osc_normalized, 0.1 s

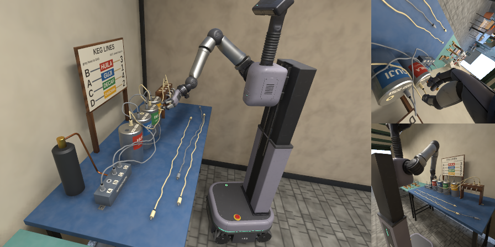R 579 2 277, 92 -12 -37, -1 95 -32, 18, tips 13 25 105, 20 55 105, 5 55 106, -8 34 55. Base. Camera 557 1019 726, -9 -87 -48, -100 8 5

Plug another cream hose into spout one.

[-0.069, -0.048, 0.000, -0.078, 0.127, 0.116, 0.53, 0.000, 0.000, 0.000, 0.000, 0.000, 0.000, 0.000, 0.000, 0.000, 0.000, 0.000, 0.000, 0.000, 0.000, 0.000]
